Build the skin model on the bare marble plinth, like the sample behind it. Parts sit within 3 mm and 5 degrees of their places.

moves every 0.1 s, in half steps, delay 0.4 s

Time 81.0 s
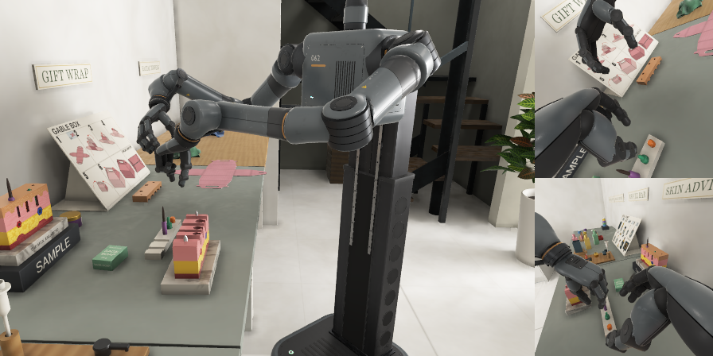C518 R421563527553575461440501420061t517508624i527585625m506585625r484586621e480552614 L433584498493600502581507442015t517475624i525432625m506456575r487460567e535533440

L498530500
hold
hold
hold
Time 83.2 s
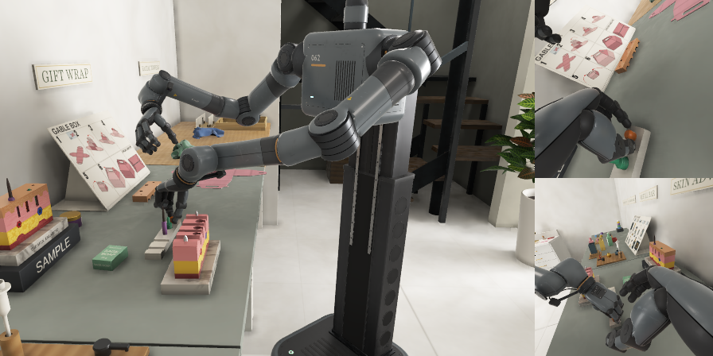C518 R419565534562569463449501414061t517508624i527585625m506585625r484586621e477551612 L429611501483598495572509431007t517469624i525437625m506456575r487460567e531541451

Lt501493498i500505498m500500497r500500498
L500498500t501490497i499505497r500500497
L500484500i499507498m500500497r500500497
L500466500m500500497r500500497
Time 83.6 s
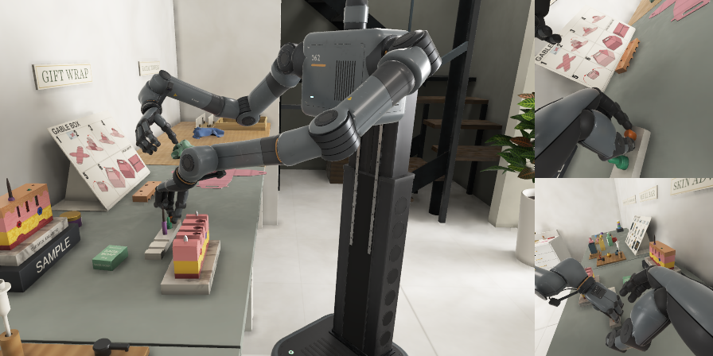C518 R419565534562569463449501414061t517508624i527585625m506585625r484586621e477551612 L429610501483598495572509431004t516469624i525440625m506456575r487460567e531541451

L502450498m500500497r500500497
L506440490m500500497r500500497
L514428472500504500500
L524420454500508500500m500500497r500500497e520456440
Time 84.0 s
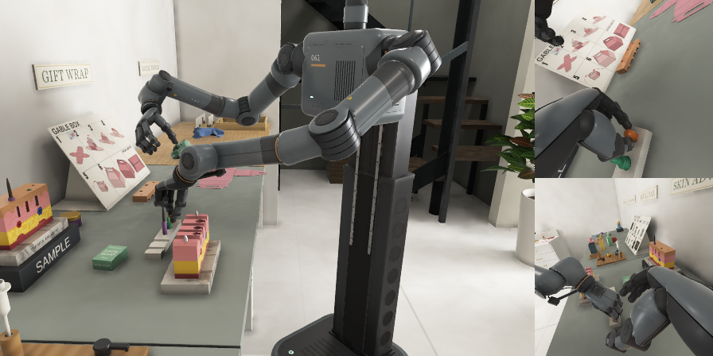C518 R419565534562569463449501414061t517508624i527585625m506585625r484586621e477551612 L429607501483598495572509431002t516466623i525440625m506456571r487460563e532540450

L532428436500510500500e530450432
L538440424500512500500e540456436
L544454414500512498500t502493498i499508497m500500497r500499498e550462440
L546462410500512498500
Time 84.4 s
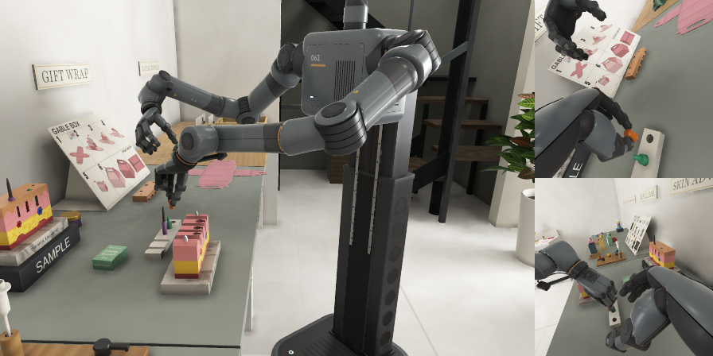C518 R419565534562569463449501414061t517508624i527585625m506585625r484586621e477551612 L431595497483598495571509430002t516466623i525440625m506456569r487460560e533536444

L546472408500514498500
L548478406502514500500m500499499r500498499
L548486404502514500500
L548492404500516498500
